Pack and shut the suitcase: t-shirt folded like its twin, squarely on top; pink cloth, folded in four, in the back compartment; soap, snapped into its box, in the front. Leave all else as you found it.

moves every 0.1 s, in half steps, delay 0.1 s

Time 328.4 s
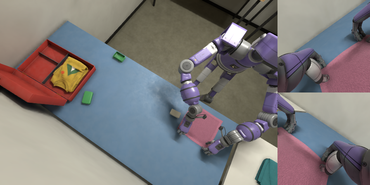C570 R603771273506600494453497412014t516535622i521562624m504565625r488562622e596713371 L643771244492600504569503572028t515474624i521432626m504431626r487431621e734726287

Ri500502501 L500508500
R501508502t499496502
hold
Rt500496501r500499500 Lt500501500
Rt500496501
Rt500499500i500499500m500498500 Lt500498500i500504500m500503500r500502500
Rt501508498i500494498m500496499r500499500 L501508502t500496501i500506500m500505500r500504500
R502508503t502518493i500488496m500493498 L502508503i500506500m500505500r500504500
R502510503t503525489i500485494m500492497 L504508502t500495500i500507500m500505500r500504500
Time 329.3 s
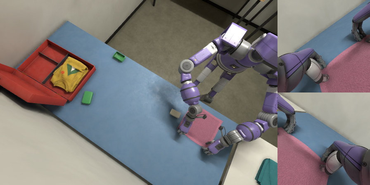C570 R603771273506600493453497412010t516536622i521560624m504562624r488559622e596713371 L643771244492600504569503572023t515473625i521436626m504435625r487434621e734726287

R501508504t502519491i500489496m500493498r500499500 L504508502t501494500i500507500m500505500r500504500
R501508504i499489496r500499500 L504508502t500493500i500507500m500505500r500504500
R501508504t502517493i499488496r500498500 L505508504i500508499m500506499r500504500
R502510506i499487495m500494498 Lt500492499i500508499m500506500r500504500
R502510506t502517493i499486495r500498500 L504510502t500492499i500509499m500505500r500504500
